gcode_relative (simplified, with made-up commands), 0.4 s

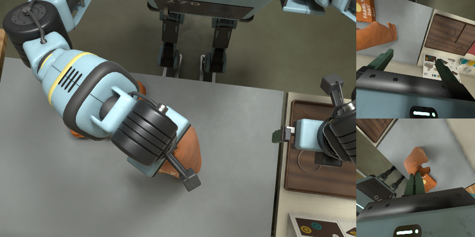R 490 -34 1319, 5 15 -99, 88 -48 -3, 3. L 446 228 1336, 0 0 -100, 0 100 0, 110. Base. Camera 509 -16 2002, -11 -1 -99, -12 99 0

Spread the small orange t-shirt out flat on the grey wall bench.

T1 G91 G1 X-5.7 Y6.6 Z28.5 A3.9 B0.0 C-12.7 S0.7
